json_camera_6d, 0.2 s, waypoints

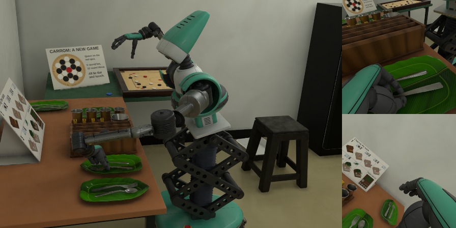R -262 -341 2124, -47 87 14, -79 -35 -50, 96, tips 15 -12 123, 21 106 124, 4 106 125, -13 107 122, -28 104 102. L -266 218 1611, 44 80 40, 19 36 -92, 0, tips 15 -37 124, 16 -57 125, 6 -44 71, -10 -40 63, -21 -39 57. Base. Camera 816, 4 -93 -36
{"right": {"position": [-0.262, -0.341, 2.124], "rotation": [0.388, 0.351, -0.852, -0.793, -0.345, -0.503], "gripper": 0.096, "thumb": [0.015, -0.012, 0.123], "index": [0.021, 0.106, 0.124], "middle": [0.004, 0.106, 0.125], "ring": [-0.013, 0.107, 0.122], "little": [-0.028, 0.104, 0.102]}, "left": {"position": [-0.266, 0.218, 1.611], "rotation": [0.879, -0.477, -0.007, 0.186, 0.355, -0.916], "gripper": 0.000, "thumb": [0.015, -0.037, 0.124], "index": [0.016, -0.057, 0.125], "middle": [0.006, -0.044, 0.071], "ring": [-0.010, -0.040, 0.063], "little": [-0.021, -0.039, 0.057]}, "base": [0.000, 0.000, 0.000]}

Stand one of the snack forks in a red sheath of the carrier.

{"right": {"position": [-0.262, -0.341, 2.124], "rotation": [0.388, 0.351, -0.852, -0.793, -0.345, -0.503], "gripper": 0.096, "thumb": [0.015, -0.012, 0.123], "index": [0.021, 0.106, 0.124], "middle": [0.004, 0.106, 0.125], "ring": [-0.013, 0.107, 0.122], "little": [-0.028, 0.104, 0.102]}, "left": {"position": [-0.266, 0.218, 1.611], "rotation": [0.879, -0.477, -0.007, 0.186, 0.355, -0.916], "gripper": 0.000, "thumb": [0.015, -0.042, 0.123], "index": [0.017, -0.053, 0.124], "middle": [0.006, -0.043, 0.069], "ring": [-0.010, -0.041, 0.061], "little": [-0.021, -0.040, 0.056]}, "base": [0.000, 0.000, 0.000]}
